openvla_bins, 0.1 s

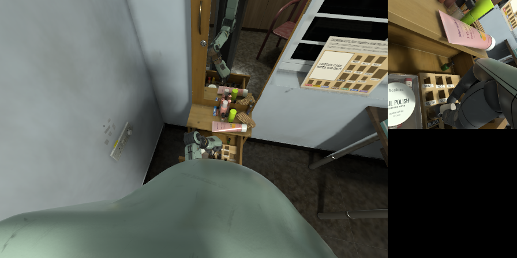R 118 138 971, 14 68 72, 83 -48 29, 3, tips 19 40 148, 22 70 150, 8 54 76, -14 51 68. Base. Camera 1005, 0 -51 -86

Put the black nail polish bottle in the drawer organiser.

128 129 128 128 128 128 0 128 128 128 128 128 128 128 128 128 128 128 128 128 128 128
